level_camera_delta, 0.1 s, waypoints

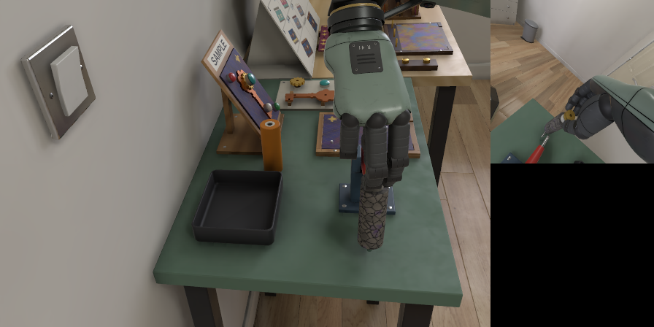R 129 361 473, 0 100 0, -2 0 -100, 20, tips 20 36 149, 31 75 150, 8 75 150, -14 52 67. Base. Camera 530, -6 58 81, 100 10 0

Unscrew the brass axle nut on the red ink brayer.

R502501500500522499499t500501500i500499500m500500500r500499502 B500500500
